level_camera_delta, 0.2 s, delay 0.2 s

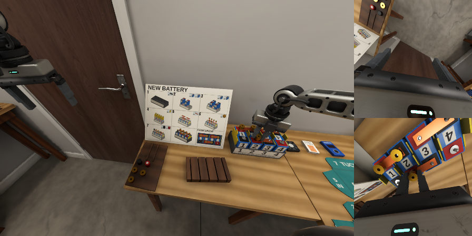R 365 416 335, 0 100 0, 88 0 -47, 23. L -393 215 305, 0 100 0, -98 0 -17, 110. Base. Camera 537, 0 67 74, 100 0 0

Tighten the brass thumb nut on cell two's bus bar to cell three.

R500500499499611499490 L500500499 B500500500
